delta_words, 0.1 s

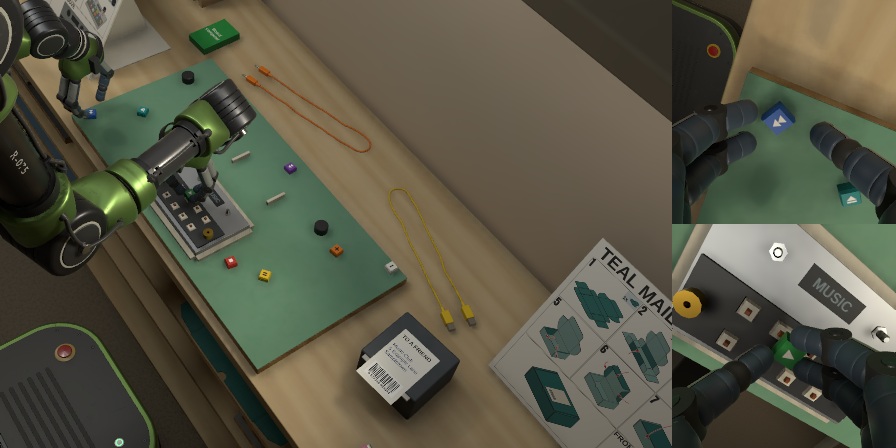R -146 1141 896, 0 100 0, 98 0 -19, 11, tips 0 -15 145, 12 13 147, -12 13 146. L -359 1160 1113, 0 100 0, 58 0 81, 33, tips 0 25 145, 12 -25 147, -12 -25 147. Base. Camera 1215, 8 80 59, 99 -10 0

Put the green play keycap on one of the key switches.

R left 3 down 3 away 7 ccw 3 close 11t500505498i500496499m500496499 L near 1i500500500m500500500 B500500500
